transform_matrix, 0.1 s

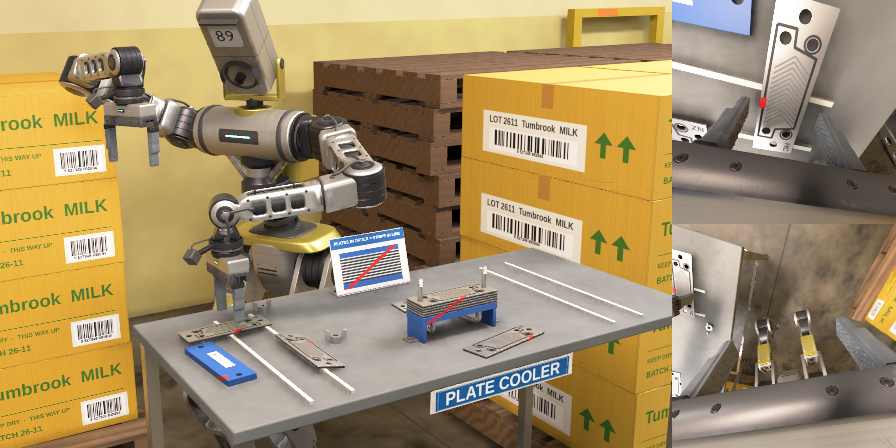R 397 -69 328, 0 0 -100, 0 -100 0, 110. L 459 229 47, 0 0 -100, -46 -89 0, 74. Base. Camera 1770 1291 658, -82 -51 -25, -52 85 -2
right matrix: 1.000 -0.001 0.000 0.397 -0.001 -1.000 0.001 -0.069 0.000 -0.001 -1.000 0.328; gripper: 0.110
left matrix: 0.886 -0.463 -0.002 0.459 -0.463 -0.886 0.003 0.229 -0.003 -0.002 -1.000 0.047; gripper: 0.074
base: 0.000 0.000 0.000

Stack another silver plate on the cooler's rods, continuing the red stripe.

left matrix: 0.887 -0.462 -0.001 0.459 -0.462 -0.887 0.003 0.229 -0.002 -0.002 -1.000 0.040
